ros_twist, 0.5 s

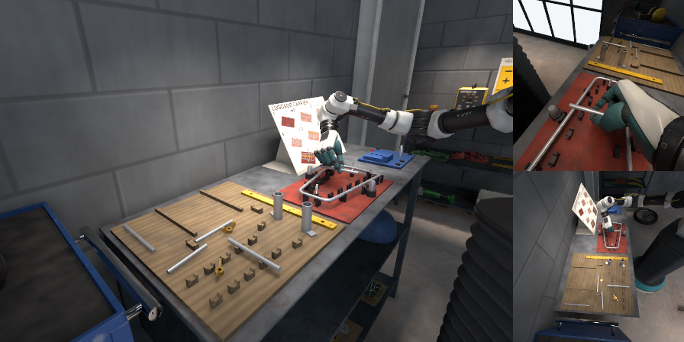R 394 -411 78, -38 32 -87, 64 77 0, 0, tips 16 35 125, 18 54 126, 6 45 63, -10 43 56, -22 42 50. Base. Camera 620 428 393, 6 -93 -36, -100 -5 -2

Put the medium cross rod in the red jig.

twist: {linear: {x: 0.006, y: -0.001, z: -0.051}, angular: {x: -0.07, y: -0.07, z: -0.14}}
gripper: {position: 0.000}
thumb: {thumb_x: 0.000, thumb_y: 0.000, thumb_z: 0.000}
index: {index_x: 0.000, index_y: 0.000, index_z: 0.000}
middle: {middle_x: 0.000, middle_y: 0.000, middle_z: 0.000}
ring: {ring_x: 0.000, ring_y: 0.000, ring_z: 0.000}
little: {little_x: 0.000, little_y: 0.000, little_z: 0.000}
cmd_vel: {linear: {x: 0.000, y: 0.000}, angular: {z: 0.000}}
